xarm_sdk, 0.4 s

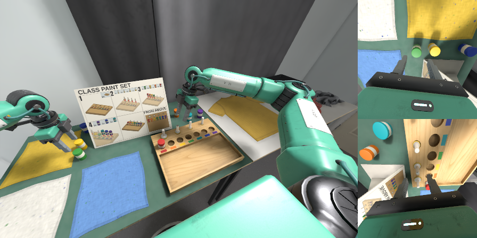R 556 -227 142, -3 27 -96, -99 -16 -1, 52. L 604 274 111, 1 -1 -100, 99 -17 1, 56. Base. Camera 133 -33 529, 69 -29 -66, -39 -92 0
right.set_servo_cartesian([556.5, -227.1, 141.5, -179.4, 15.8, -80.5])
right.set_gripper_position(401)
left.set_servo_cartesian([603.9, 274.2, 111.0, 179.4, 0.3, 80.1])
left.set_gripper_position(431)
base.move(0.0, 0.0, 0.0)

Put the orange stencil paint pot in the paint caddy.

right.set_servo_cartesian([618.2, -273.2, 138.8, -179.4, 16.2, -85.3])
right.set_gripper_position(412)
left.set_servo_cartesian([604.0, 273.8, 111.1, 179.4, 0.3, 80.0])
